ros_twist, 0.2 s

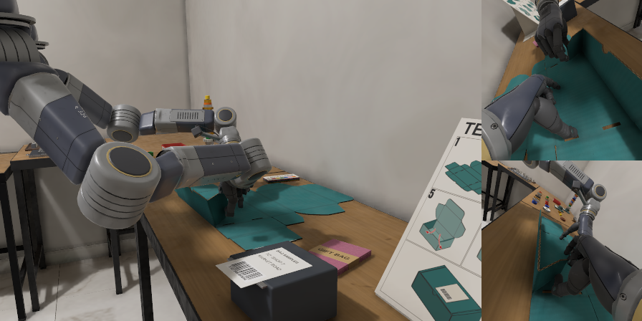R 506 -63 795, -1 40 -92, 26 89 38, 29, tips 15 16 107, 16 78 107, 7 43 74, -10 40 66, -22 39 60. L 559 50 773, -18 -4 -98, -14 99 -1, 67, tips 15 9 123, 15 -101 125, 6 -44 75, -10 -40 66, -21 -39 60. Base. Camera 188 -967 1095, 36 91 -20, 93 -37 -3

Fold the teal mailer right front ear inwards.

right_twist: {linear: {x: -0.073, y: 0.068, z: -0.007}, angular: {x: 0.10, y: -0.10, z: 0.55}}
right_gripper: {position: 0.029}
right_thumb: {thumb_x: 0.000, thumb_y: 0.000, thumb_z: 0.000}
right_index: {index_x: 0.000, index_y: 0.000, index_z: 0.000}
right_middle: {middle_x: 0.000, middle_y: 0.000, middle_z: 0.000}
right_ring: {ring_x: 0.000, ring_y: 0.000, ring_z: 0.000}
right_little: {little_x: 0.000, little_y: 0.000, little_z: 0.000}
left_twist: {linear: {x: 0.000, y: 0.000, z: 0.000}, angular: {x: 0.00, y: 0.00, z: 0.00}}
left_gripper: {position: 0.052}
left_thumb: {thumb_x: 0.000, thumb_y: 0.000, thumb_z: 0.000}
left_index: {index_x: 0.000, index_y: 0.000, index_z: 0.000}
left_middle: {middle_x: 0.000, middle_y: 0.000, middle_z: 0.000}
left_ring: {ring_x: 0.000, ring_y: 0.000, ring_z: 0.000}
left_little: {little_x: 0.000, little_y: 0.000, little_z: 0.000}
cmd_vel: {linear: {x: 0.000, y: 0.000}, angular: {z: 0.00}}
